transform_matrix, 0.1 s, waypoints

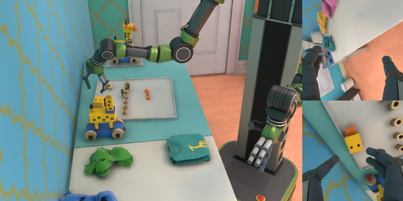R 489 -663 113, 5 -5 -100, -30 95 -6, 58, tips 0 -38 146, 12 37 147, -12 37 146. L 600 221 178, 75 0 -66, -66 0 -75, 126, tips 0 75 145, 12 -74 147, -12 -74 147. Base. Camera 1478 479 1029, -65 -52 -56, -61 79 -4
right matrix: -0.953 -0.297 0.053 0.489 -0.300 0.953 -0.050 -0.663 -0.036 -0.064 -0.997 0.113; gripper: 0.058; thumb: 0.000 -0.038 0.146; index: 0.012 0.037 0.147; middle: -0.012 0.037 0.146
left matrix: -0.001 -0.664 0.748 0.600 -1.000 0.002 0.000 0.221 -0.001 -0.748 -0.664 0.178; gripper: 0.126; thumb: 0.000 0.075 0.145; index: 0.012 -0.074 0.147; middle: -0.012 -0.074 0.147
base: 0.000 0.000 0.000

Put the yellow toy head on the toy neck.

right matrix: -0.908 -0.418 0.028 0.486 -0.418 0.908 -0.020 -0.666 -0.017 -0.030 -0.999 0.102; thumb: 0.000 -0.038 0.145; middle: -0.012 0.037 0.147
left matrix: -0.001 -0.664 0.748 0.600 -1.000 0.001 0.000 0.221 -0.001 -0.748 -0.664 0.178
